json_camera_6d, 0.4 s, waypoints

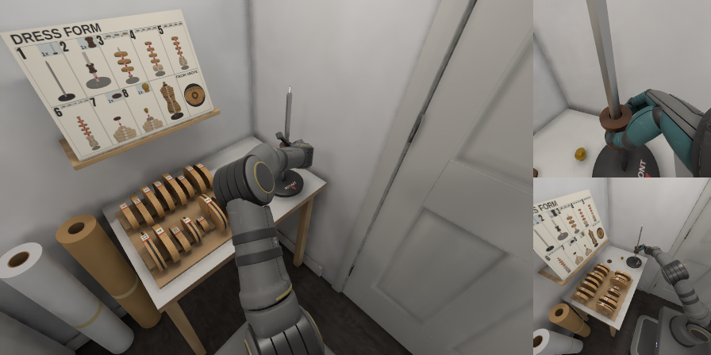R 72 -101 921, -52 10 85, 73 -45 51, 28, tips 13 18 104, 18 58 105, 4 59 105. Base. Camera 717, 0 -74 -67
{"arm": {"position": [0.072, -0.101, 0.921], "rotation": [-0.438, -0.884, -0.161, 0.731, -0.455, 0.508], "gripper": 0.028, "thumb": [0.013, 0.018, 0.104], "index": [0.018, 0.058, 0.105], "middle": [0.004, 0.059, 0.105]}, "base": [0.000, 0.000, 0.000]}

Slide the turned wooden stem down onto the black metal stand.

{"arm": {"position": [0.072, -0.033, 0.984], "rotation": [-0.438, -0.884, -0.162, 0.732, -0.455, 0.507], "gripper": 0.013, "thumb": [0.015, 0.034, 0.101], "index": [0.018, 0.049, 0.103], "middle": [0.004, 0.052, 0.103]}, "base": [0.000, 0.000, 0.000]}
